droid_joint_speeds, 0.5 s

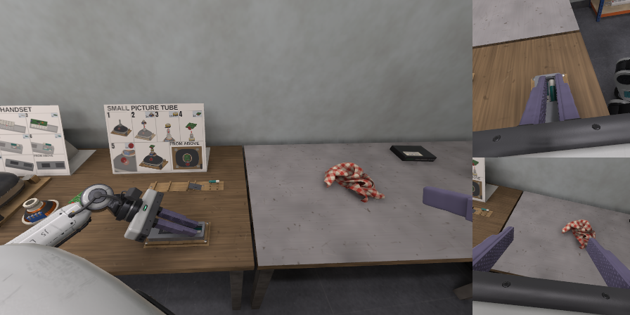R joints 49 67 -10 142 -97 78 30, 426 -186 370, 70 46 -54, 56 -83 1, 128. L joints -38 44 28 120 -82 66 -69, 328 281 49, 39 -70 -60, -88 -48 0, 16. Torso joints 348. Base. Head 27 39. Camera 146 39 548, 69 35 -63, 45 -89 0

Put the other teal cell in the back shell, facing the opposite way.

[0.00, 0.00, 0.00, 0.00, 0.00, 0.00, 0.00, 0.00, -0.02, 0.09, 0.07, 0.24, -0.30, -0.17, 0.63, 0.55, 0.000, 0.000, 0.000, 0.000, 0.00, 0.00]
